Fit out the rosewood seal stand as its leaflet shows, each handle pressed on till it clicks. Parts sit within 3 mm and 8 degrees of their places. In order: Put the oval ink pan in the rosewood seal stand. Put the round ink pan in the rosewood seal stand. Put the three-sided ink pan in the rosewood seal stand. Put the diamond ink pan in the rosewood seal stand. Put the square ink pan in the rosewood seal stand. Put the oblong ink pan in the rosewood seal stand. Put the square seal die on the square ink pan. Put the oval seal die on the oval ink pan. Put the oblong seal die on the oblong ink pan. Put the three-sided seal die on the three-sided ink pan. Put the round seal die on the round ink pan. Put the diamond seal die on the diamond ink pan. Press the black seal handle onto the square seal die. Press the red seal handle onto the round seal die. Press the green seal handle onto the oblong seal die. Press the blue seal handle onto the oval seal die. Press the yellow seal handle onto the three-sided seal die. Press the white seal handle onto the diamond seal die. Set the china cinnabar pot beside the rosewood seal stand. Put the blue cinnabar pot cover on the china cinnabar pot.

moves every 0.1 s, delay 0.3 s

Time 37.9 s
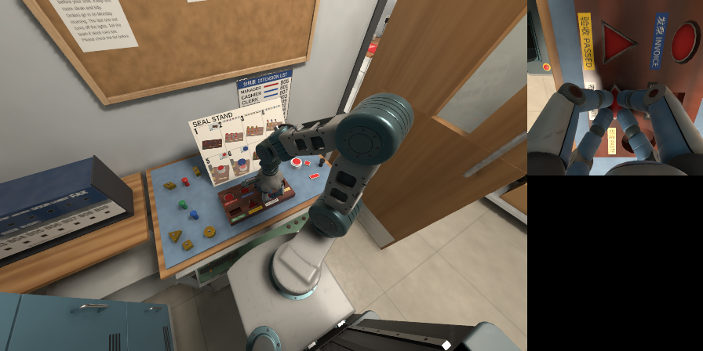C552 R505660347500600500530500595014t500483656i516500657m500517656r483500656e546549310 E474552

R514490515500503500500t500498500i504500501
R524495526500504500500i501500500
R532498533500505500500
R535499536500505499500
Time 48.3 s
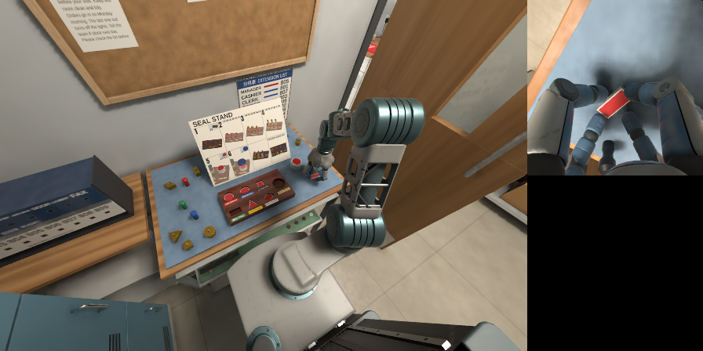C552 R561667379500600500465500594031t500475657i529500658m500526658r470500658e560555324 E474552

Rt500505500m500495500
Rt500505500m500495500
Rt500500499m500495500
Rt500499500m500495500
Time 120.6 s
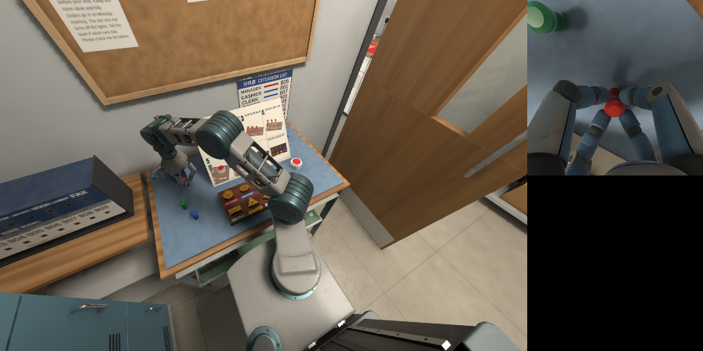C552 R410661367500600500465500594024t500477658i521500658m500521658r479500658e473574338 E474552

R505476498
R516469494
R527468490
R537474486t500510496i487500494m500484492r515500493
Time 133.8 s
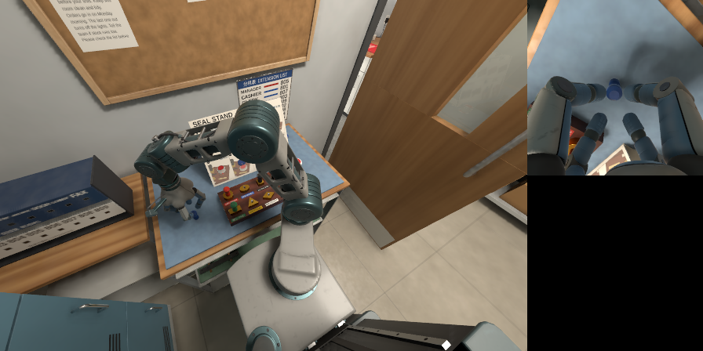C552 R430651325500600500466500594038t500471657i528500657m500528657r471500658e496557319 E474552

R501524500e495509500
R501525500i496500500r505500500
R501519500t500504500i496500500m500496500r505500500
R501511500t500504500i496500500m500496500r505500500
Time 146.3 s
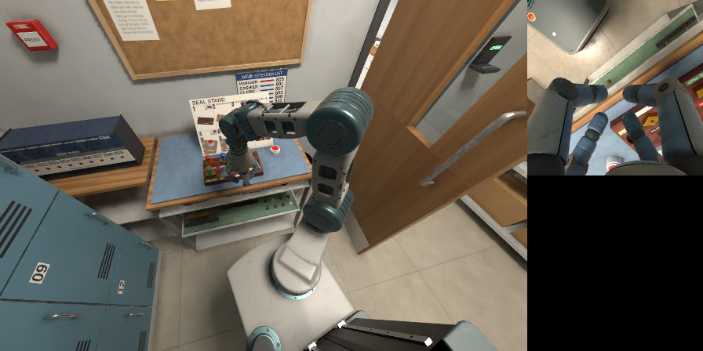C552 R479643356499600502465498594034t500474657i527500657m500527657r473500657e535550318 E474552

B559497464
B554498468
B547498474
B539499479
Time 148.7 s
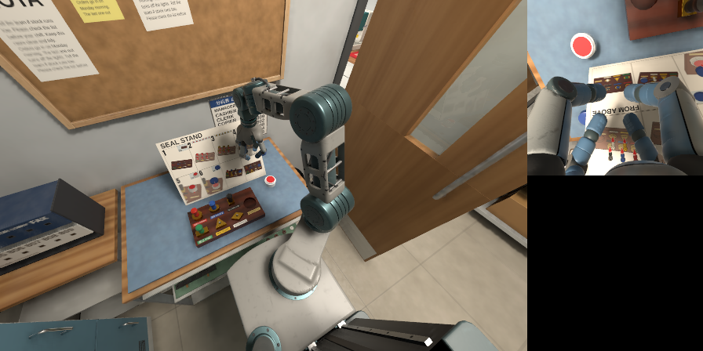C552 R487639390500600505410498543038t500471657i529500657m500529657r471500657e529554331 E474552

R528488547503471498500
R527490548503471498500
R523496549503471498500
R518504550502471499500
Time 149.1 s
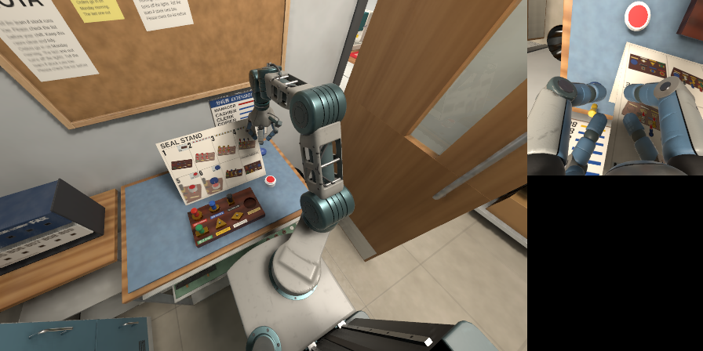C552 R499633410499600506400499500038t500471657i529500657m500529657r471500657e530558341 E474552

R504517547502471499500
R491531540503472498500e489536535
R478540529503472498500e485533526
R470543520503471499500
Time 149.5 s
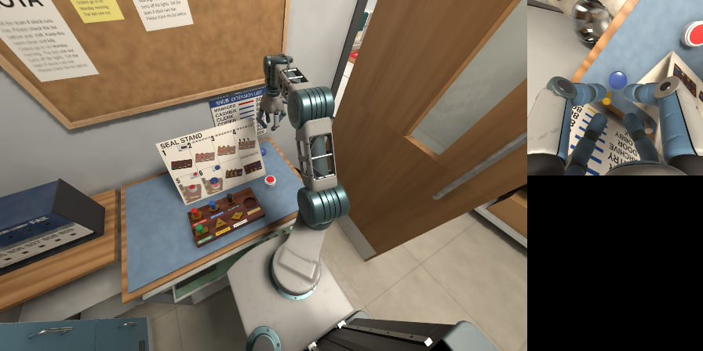C552 R509631431498600508409501458038t500471657i529500657m500529657r471500657e530566356 E474552

R465545513503472499500
R465545509502473499500
R468540505502475499500
R474533503502480499500
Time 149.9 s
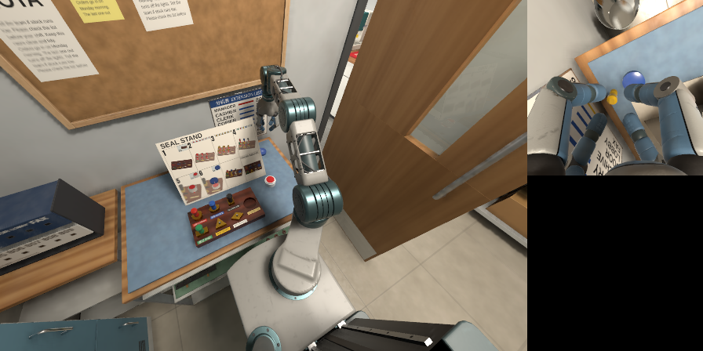C552 R502646444496599509435504424038t500471657i529500657m500529657r471500657e524581368 E474552

R484519501502488500500
R494507500
hold
hold
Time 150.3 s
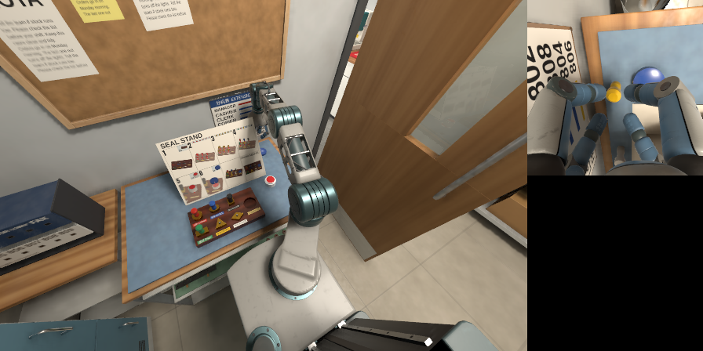C552 R491662447495599509463507407038t500471657i529500657m500529657r471500657e516590373 E474552

hold
hold
R499512500t500505500i496500500m500496500r504500500
R498524501
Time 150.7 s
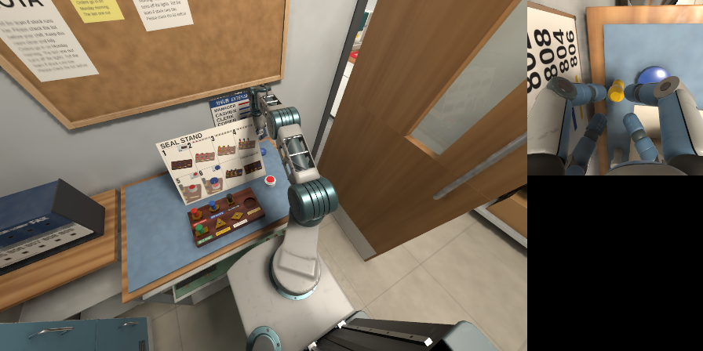C552 R488665447494599510469508405038t500471657i529500657m500529657r471500657e516591373 E474552

R498525502t500505500m500496500
R499519502t500505500i496500500m500495500r504500500
R499510501t500505500r504500500
Rt500505500i496500500m500496500r504500500
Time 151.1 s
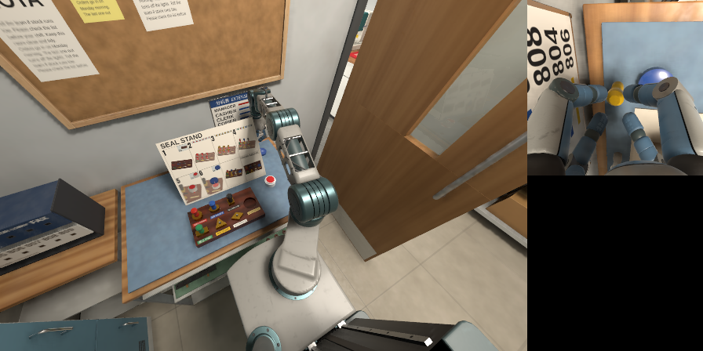C552 R487670447494599510469508405033t500475657i526500657m500527657r473500657e515593374 E474552

Rt500505500i496500500m500495500r504500500
Rt500499500m500501500r504500501
Rt500499499i501500500m500500499r504500500
Rt500505498i496500498m500494497r504500498
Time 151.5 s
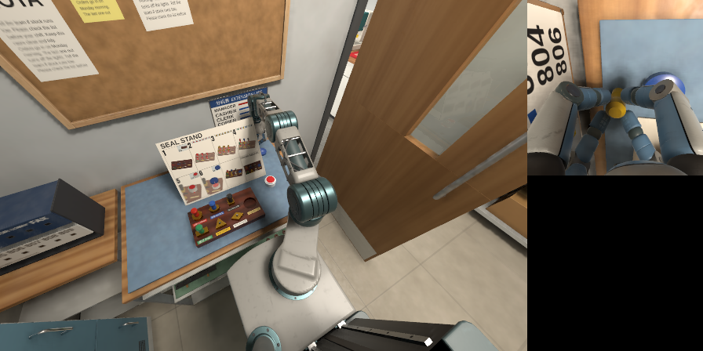C552 R487675448494599510469508405023t500480658i523500657m500523657r478500657e515595375 E474552

Rt500511496i488500495m500485494r512500494
Rt500514494i481500491m500480491r517500490
R500499500t500511495i485500493m500484493r514500493
R501492499r513500493
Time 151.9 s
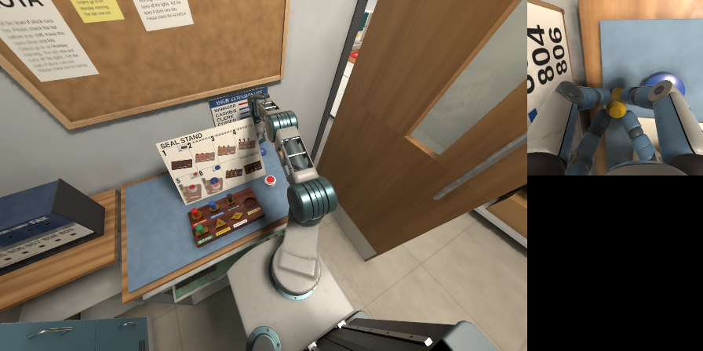C552 R487675448494599510469508405023t500480657i522500657m500523657r480500658e515595374 E474552

R501483498
R502476497
R502475497e504492496
R501483499
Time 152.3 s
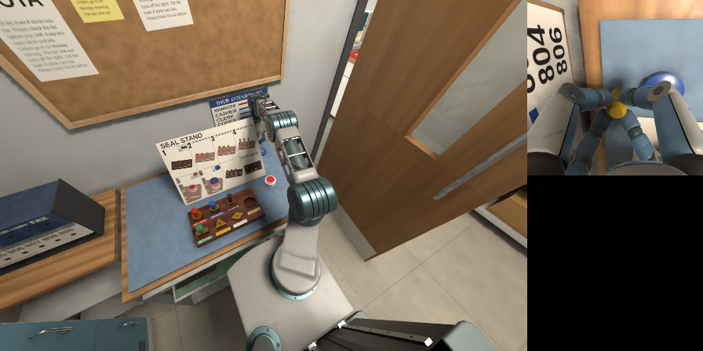C552 R487674447494599510469508405020t500482657i521500657m500521657r481500657e515594374 E474552

R501494499
Rt500511495i485500493m500483492
hold
R501498500
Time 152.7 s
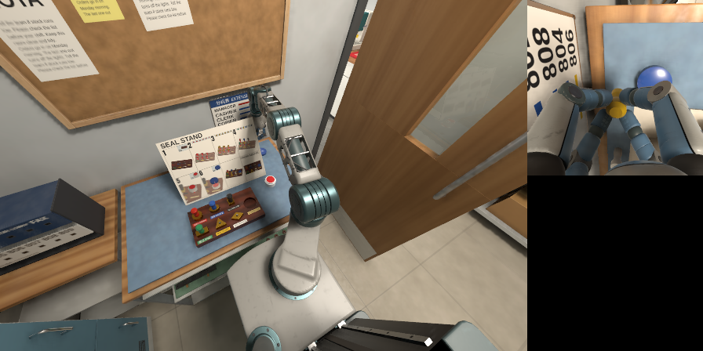C552 R488665447494599511469508405020t500482657i521500657m500521657r481500657e516591373 E474552

R507488501
R515476501
R523464499499500500500
R526457496
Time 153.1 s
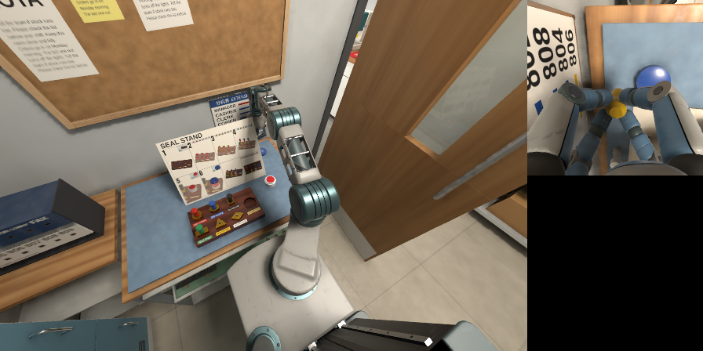C552 R488665446494599510469508405020t500482657i521500657m500521657r481500657e516590372 E474552

R527454492t500512494i484500492m500482491r514500493
R526454487t500513494i482500491m500480490r516501492
R522457479t500515492i480501489m500478488r518501490
R516461470499500501500
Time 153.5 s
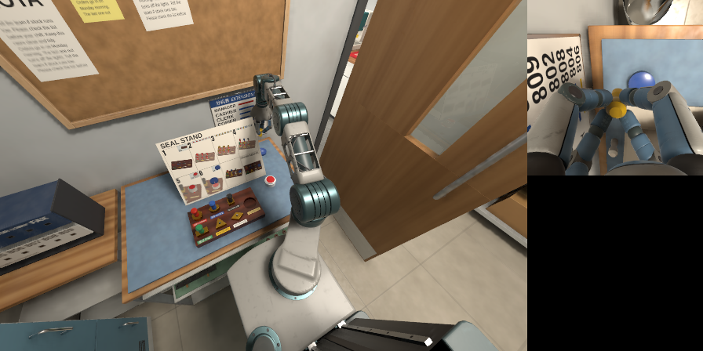C552 R496651446494599510469507405020t500482657i521500657m500521657r481500657e521584371 E474552

R508470459
R500480452r517501491
R491491448
R485500447
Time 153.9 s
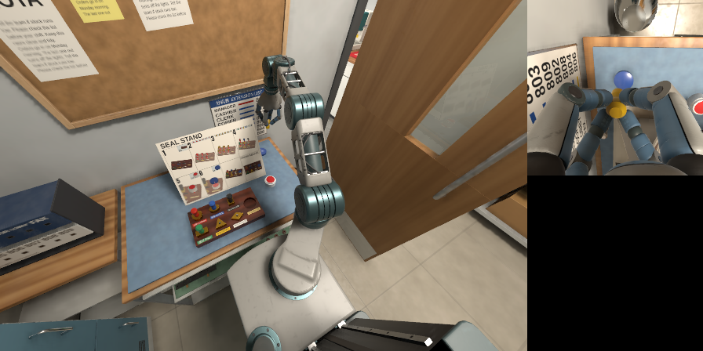C552 R506632438493599510469507405019t500482657i520500657m500521657r481500657e530572362 E474552

R482506448498500500500
R482508450
R480510451e506490468
R478512451
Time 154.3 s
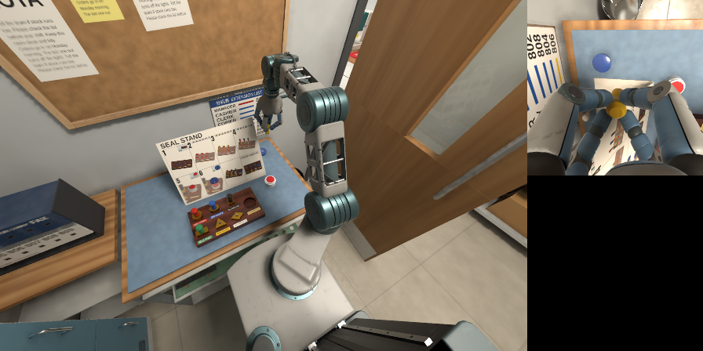C552 R503627416493599510469507405019t500482657i520500657m500521657r481500657e535560343 E474552

R478513452
R478514454499500501500
R477515454
R477515454
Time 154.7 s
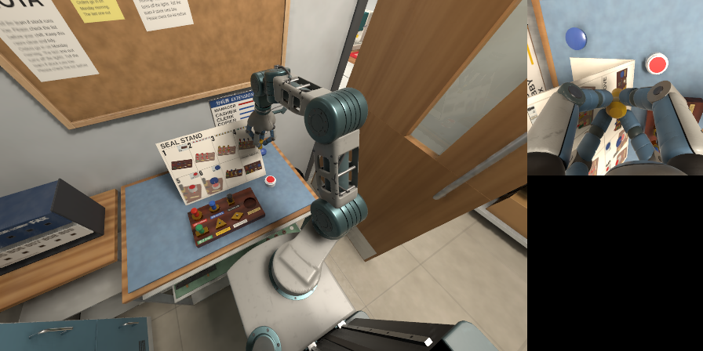C552 R495631395493599509469507405019t500482657i520500657m500521657r481500657e537555329 E474552

R476516454i480501489m499477488r516501491
R476516454i480501489m499477488r516501491
R476516455i480501490m499477488r516501492
R476516455i480501490m499477488r516501492
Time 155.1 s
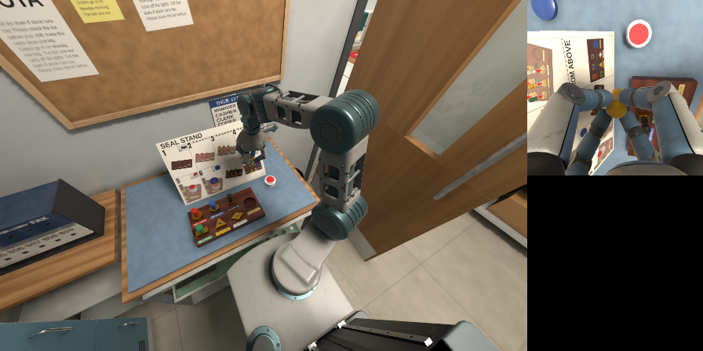C552 R485638375492599509469506405019t500482657i520500657m500521657r481500657e538552320 E474552

R475516455i480501490m499477488r516501492
R475516455498500501500i480501490m499477488r516501492
R474515455i480501489m499477488r516501492e486504494
R474515455i480501489m499477488r516501492
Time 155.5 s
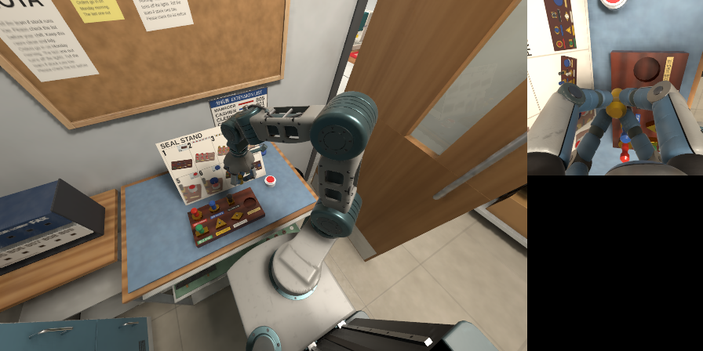C552 R475645355492599509469506405019t500482657i520500657m500521657r481500657e536551315 E474552

R474514455i480501489m499477488r516501492
R475515458i480501489m499477488r516501492
R481516469i480501489m499477488r516502492
R488516480i480502489m499477487r516502492
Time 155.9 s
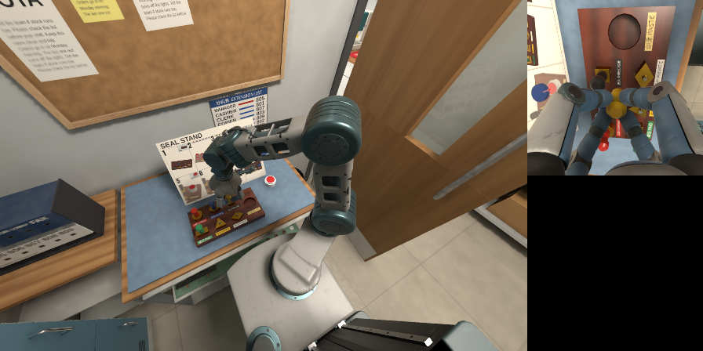C552 R464652336492599508468505405019t500482657i520500657m500521657r481500657e529552313 E474552

R494510491i480502489m499477487r516502492
R498503497i480502489m499477487r516502492
Ri480502489m499477487r516502492
Ri480502489m499477487r516502492
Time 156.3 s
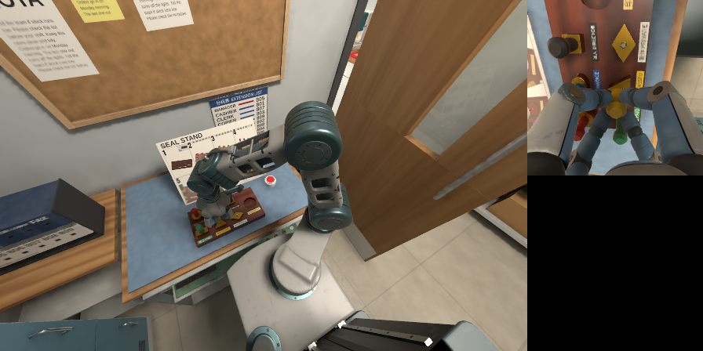C552 R455658322492599507468504405019t500482657i520500657m500521657r481500657e521554311 E474552

R500501500i480502489m499477487r516502492
R500503500499500499500i480502489m499477487r515502492
R500506501498500498500i480502489m499477487r515502492
R500507501i480502489m499477487r515502492
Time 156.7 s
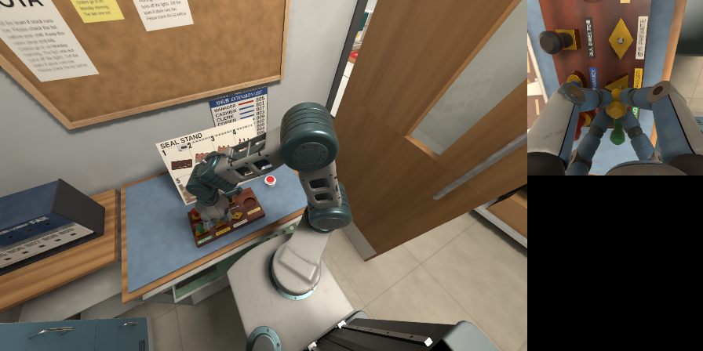C552 R455659321491599507469504405019t500482657i520500657m500521657r481500657e520554311 E474552

R500508500499499499500i480502489m499477487r515502492
R501507500i480502489m499477487r515502492
R500507500500500500500i480502489m499477487r515502492
R500508500i480502489m499477487r515502492
